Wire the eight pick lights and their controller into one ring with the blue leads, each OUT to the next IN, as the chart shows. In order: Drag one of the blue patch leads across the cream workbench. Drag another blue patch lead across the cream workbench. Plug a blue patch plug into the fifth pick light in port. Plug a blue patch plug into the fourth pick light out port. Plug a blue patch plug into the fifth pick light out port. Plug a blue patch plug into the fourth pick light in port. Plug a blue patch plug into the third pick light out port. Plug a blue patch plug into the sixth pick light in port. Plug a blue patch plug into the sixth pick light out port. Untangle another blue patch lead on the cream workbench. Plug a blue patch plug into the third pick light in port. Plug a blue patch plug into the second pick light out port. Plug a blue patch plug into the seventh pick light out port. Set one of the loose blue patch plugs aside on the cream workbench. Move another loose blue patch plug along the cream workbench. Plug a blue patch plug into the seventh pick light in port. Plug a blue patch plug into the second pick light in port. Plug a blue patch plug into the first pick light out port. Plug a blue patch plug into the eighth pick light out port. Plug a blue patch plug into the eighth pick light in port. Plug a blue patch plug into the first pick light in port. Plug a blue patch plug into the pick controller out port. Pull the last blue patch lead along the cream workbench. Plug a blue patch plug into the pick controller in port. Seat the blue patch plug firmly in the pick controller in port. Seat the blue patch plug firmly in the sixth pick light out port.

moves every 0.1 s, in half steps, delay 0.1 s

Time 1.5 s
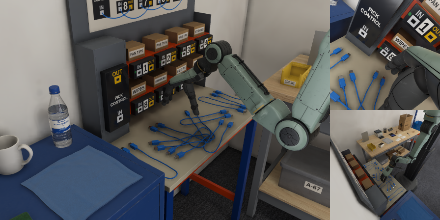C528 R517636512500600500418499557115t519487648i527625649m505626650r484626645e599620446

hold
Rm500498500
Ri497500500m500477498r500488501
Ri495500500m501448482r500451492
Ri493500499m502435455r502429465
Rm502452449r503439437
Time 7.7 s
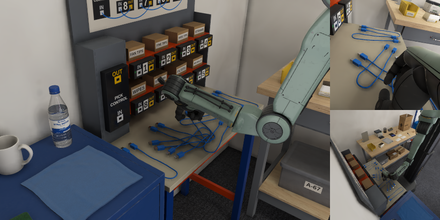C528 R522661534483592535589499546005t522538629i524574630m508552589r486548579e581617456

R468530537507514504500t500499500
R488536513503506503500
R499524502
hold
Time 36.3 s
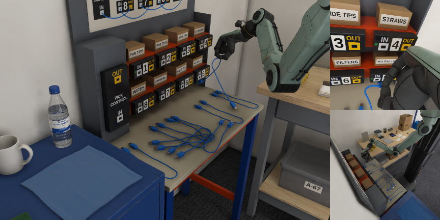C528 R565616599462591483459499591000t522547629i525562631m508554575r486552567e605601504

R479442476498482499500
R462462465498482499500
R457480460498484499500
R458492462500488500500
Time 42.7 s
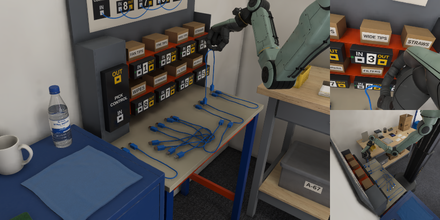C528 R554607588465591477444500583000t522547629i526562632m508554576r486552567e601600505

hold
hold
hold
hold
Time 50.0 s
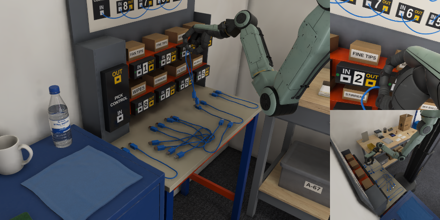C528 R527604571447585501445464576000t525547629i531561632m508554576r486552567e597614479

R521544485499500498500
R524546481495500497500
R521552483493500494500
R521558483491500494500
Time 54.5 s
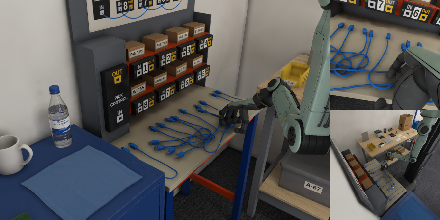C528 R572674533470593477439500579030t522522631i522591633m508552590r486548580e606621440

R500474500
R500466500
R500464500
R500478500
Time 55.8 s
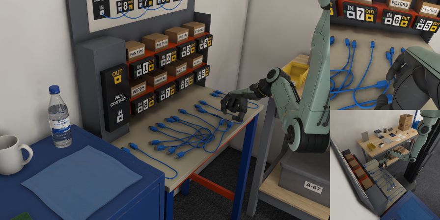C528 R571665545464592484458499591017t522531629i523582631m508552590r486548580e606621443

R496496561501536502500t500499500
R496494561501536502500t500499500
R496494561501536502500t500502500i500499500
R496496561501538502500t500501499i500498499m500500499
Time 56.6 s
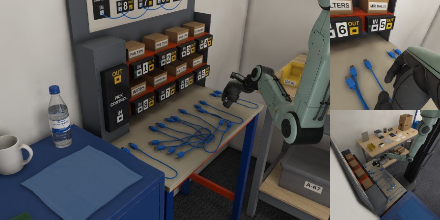C528 R570663573456590507512498599010t522535628i524576630m508552588r486548578e605621455

R494496561501538502500
R494496561501536502500
R496494561501536502500
R496494561501536502500
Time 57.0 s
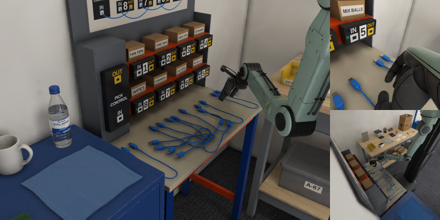C528 R569662587457588519539499592011t522535629i523578630m508552590r486548580e602619464

R494496561501536502500
R494496561501536502500
R494502561501536502500
R495510557501534502500
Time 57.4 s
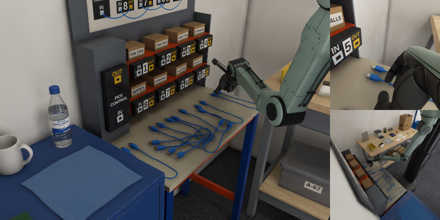C528 R568661601462587531562500578011t522535629i523578630m508552590r486548580e596615477

R497526536500524500500
R498540516500512500500
R501528504
R502508501
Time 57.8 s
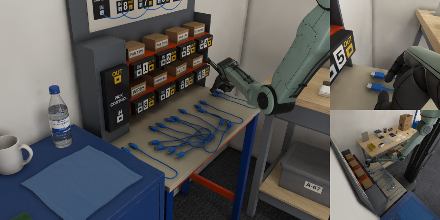C528 R567667609466587536573501568011t522535629i523578630m508552590r486548580e593613483

R501500498
hold
hold
hold
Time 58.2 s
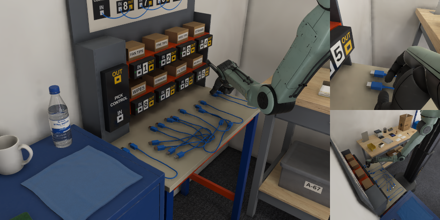C528 R567667609466587536573500568011t522535629i523578630m508552590r486548580e593613483

R510516517
R518534534500498500500
R513542530
R503544519500498500500
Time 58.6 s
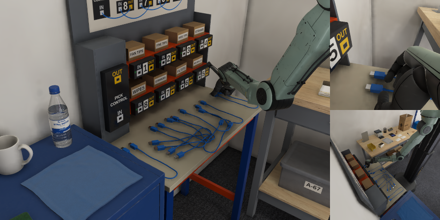C528 R570674614465587536572500569011t522535629i523578630m508552590r486548580e593610488

R490528514
R482510514
R486506507
hold
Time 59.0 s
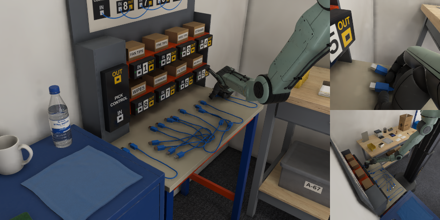C528 R568677616465586536572500569011t522535628i523578630m508552590r486548580e591607493

hold
hold
R497504503t499503500i500497500
R495504505t500505500i501496500
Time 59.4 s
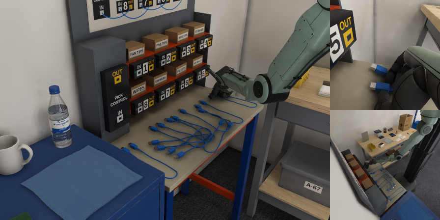C528 R567677617465586536572500569010t522535628i523578630m508552590r486548580e591607493

Ri501496500
Ri500496500
Ri500496500
R499500498i500496500
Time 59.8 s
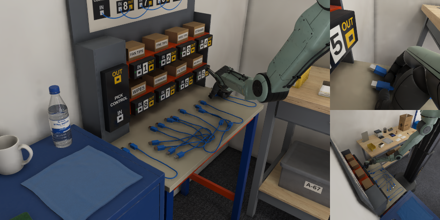C528 R567677617465586536572500569004t523540628i524574630m508552590r486548580e591607494

R499480498t499501500i500498500
R499454498500498500500t500502499i501496499m500500499r500500499
R494428492500492500500t501510495i502489495m500500497r500500497
R488414484500488500500t502517491i503483490m500500496r500500496
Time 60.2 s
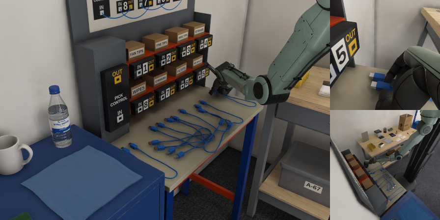C528 R566668616465587535570500571002t522540628i524571630m508552589r486549579e592609490

R470418465500490500500t502518491i503482490m500500496
R454436455t502519491m500500496r500500497
R448466478498500499500m500500496r500500497
R454488509i500482489m500500496r500500497
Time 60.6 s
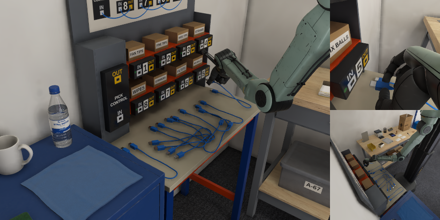C528 R558654610464587534568500574001t523541628i530570631m508552583r486549575e591611485

R473500516t502516491i498483490m500500496r500501497
Rt502514492i499485491m500500496r500501497
Rt502510495i500489494m500500496r500501497
Rt501507496i498491495m500500497r500501497
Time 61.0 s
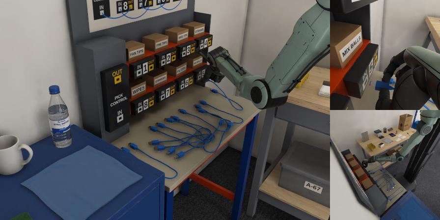C528 R555654612464587533568500574001t523541628i530570631m508552578r486550571e589610487

Rm500501497r500501497
Rt501508496
Ri500492496m500502499r500501498
R499500502
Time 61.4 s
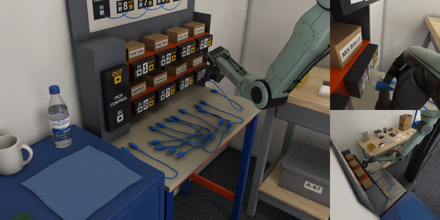C528 R554654612464587534568500574002t523540628i525570631m508554575r486551568e589610487

hold
hold
hold
R496498501501498496500
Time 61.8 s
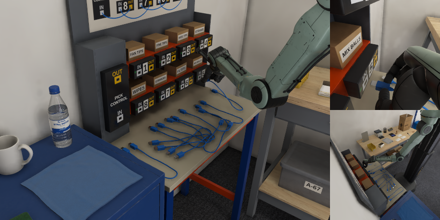C528 R554654612463587534568500574003t523540628i524570631m508555575r486551567e589610488

R493496502504498493500
R491496504504498493500
R488498505502498494500
R488498507
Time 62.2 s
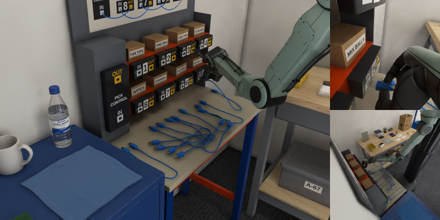C528 R553653613467588535566495575003t523540628i524570631m508555575r486551567e587609488

R490500508501500498500
R493500504
Rt501510496i502491495
Rt501512495i502489494
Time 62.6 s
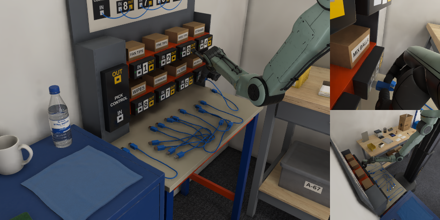C528 R551653614468588535566494575003t523540628i524570631m508555575r486551567e586608489

Rt502513494i503487493
Rt502516492i503484491
R493500504499502502500t503518491i504483490
R490500508501502504500t503519490i504482489
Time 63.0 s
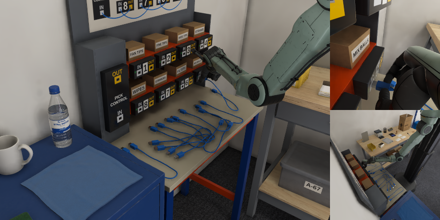C528 R551654614468588535567495574002t522541628i524571631m508555575r486551567e586608490

R487498509501504504500i504482489
R485498509499504504500
R483498510500504506500
R481498509
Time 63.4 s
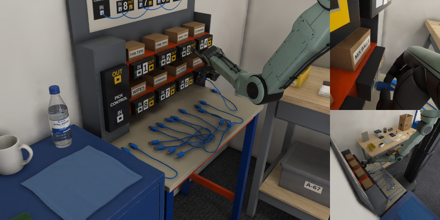C528 R550653615466587536569498572002t520541628i524571631m508555575r486551567e585607491

R479498511501502504500
R478498513501504504500
hold
hold
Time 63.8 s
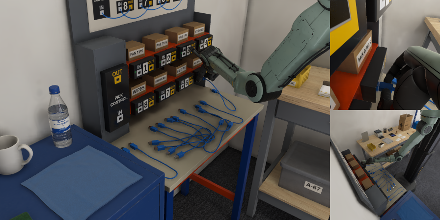C528 R548653616464586537571499570002t520541628i524571631m508555575r486551567e584606492

hold
hold
R491500502t505514494i503486492
R494500498t502505498i501495498
R496500499t500499500i499500500
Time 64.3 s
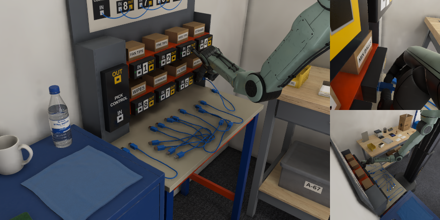C528 R548653616464586537571499570002t520541628i524571631m508555575r486551567e584606492

R496496499i500501500
R502476494t500498500i500501500
R512456493t500498500
R539456508t500496500i500502499
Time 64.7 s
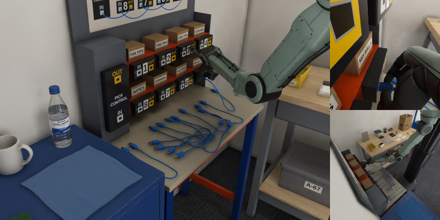C528 R548650615464585537571499571004t520540628i524573631m508555575r486551567e585607491

R566470526498500499500t501495500i499505499m500499506r500498505
R582494526494504498500t502496501m500499507r500497508
R583518514489510493500m500500507r500497508
R567544495489514489500m500500507r500499507
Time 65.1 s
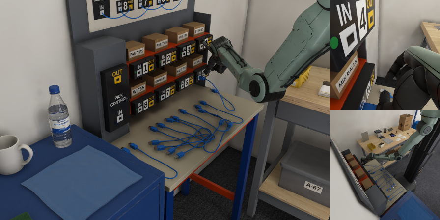C528 R563646619466587535572500569011t521535628i523577630m508553581r486549573e590606494

R546566481489514489500m500499506r500500505
R523588483491510494500m500499505
R502596499497504497500
R484576512m500500502r500500501
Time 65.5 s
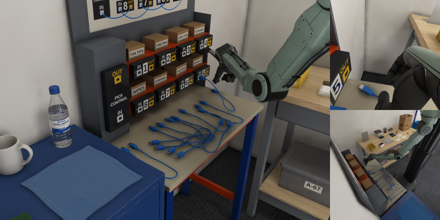C528 R572662616474591531578501563011t522535629i523578630m508553588r486548579e590606495

R474544520
R480518513
hold
Rt501500500
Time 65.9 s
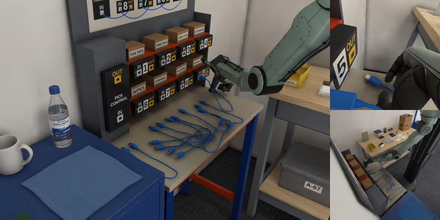C528 R568671620474592531578501563011t522535629i523578630m508553589r486548580e588603499

hold
hold
hold
R502508517503498503500
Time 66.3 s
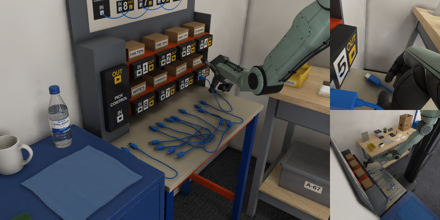C528 R568671619474591531578500563011t522535629i523578630m508553589r486548580e588603499

R504516532505494503500
R503522536505494503500
R500526533505496503500
R498524524
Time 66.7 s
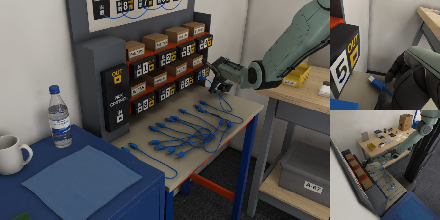C528 R569675626471590533575500566011t523535629i523578630m508553589r486548580e588597507

R496518514
R497508505
hold
Rt499499501
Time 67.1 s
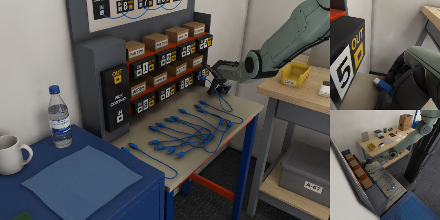C528 R568677629470589534575500566011t523535628i523578630m508553589r486548580e586593511

hold
Rt499501501i500499501
Rt500504500i501495500
R501506496
Rt500504500i501495500
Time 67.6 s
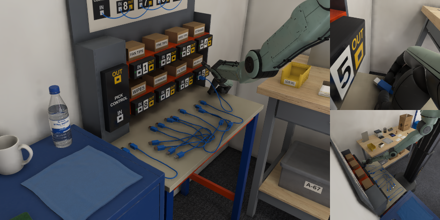C528 R568677629470589534575500566007t523537628i524574630m508553589r486548580e586593511

R501504498i500495500
Rt499497500i499500500
Rt500504498i501494497m500500498r500500499
Rt501511494i503489493m500500496r500500496
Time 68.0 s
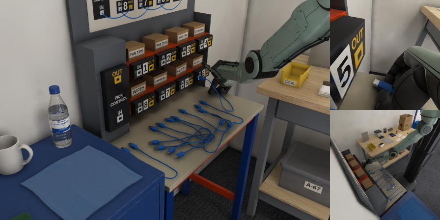C528 R568678629470589534575500566005t523538628i524572630m508553589r486548580e586593511

Rt501518492i503484491
Rt501516493m500500496r500500496
Rt502517492i503483491m500500496r500500497
Rt502518492m500500496r500500497
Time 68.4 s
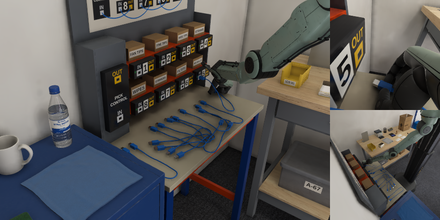C528 R568678629470589534575500566002t523540627i524570630m508553584r486548575e586593511

R502500499m500500496r500501497
R503482497500498500500t502518491m500500496r500501497
R505462495r500501497
R508444494500494500500t502513494i503486493m500500497r500501497
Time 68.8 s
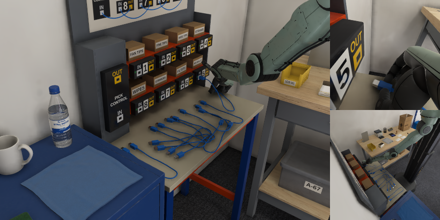C528 R569674628470589534575500567002t523540628i524571630m508553579r486549571e588597507

R511434490500488500500t502514493i503485492m500501497r500501497
R511430489500486500500t502517492i503483490r500501498
R507418489498488499500t503518491i503482489r500502498
R503404490498492499500t503519491i503481489
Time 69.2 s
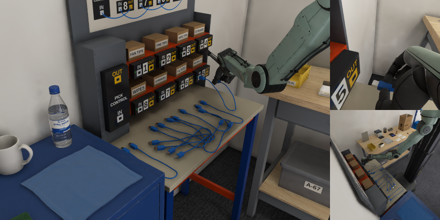C528 R571657625468590531569500573002t522541628i526570631m508554576r486551568e592603500

R501396490499494502500
R499396489t503519490
R499396489498496499500
R496394491
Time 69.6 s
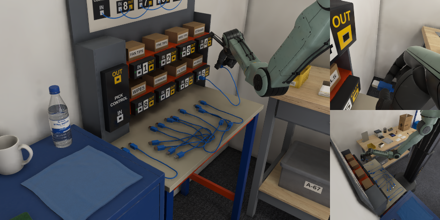C528 R571634623467589530566500575002t522541628i524570631m508554576r486552567e593604499

R493396494498496499500
R488402499
R477434510500496500500
R467472522
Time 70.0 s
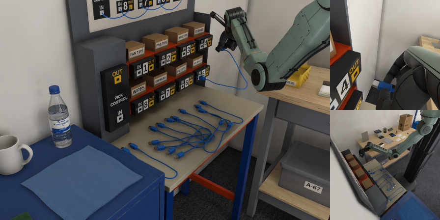C528 R568615623466589529565500576002t522541628i524570631m508554576r486552567e590600504

R476494519t503518491i504482489
R490498508t503514494i503486492m500501499
Rt502510496i502489494r500500499
Rt502509497i502490495
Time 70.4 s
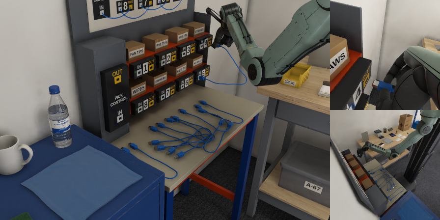C528 R565614625466590528564500577003t522540628i524570631m508555575r486552567e589598506

hold
Rt502509496r500500501
R499500502
hold
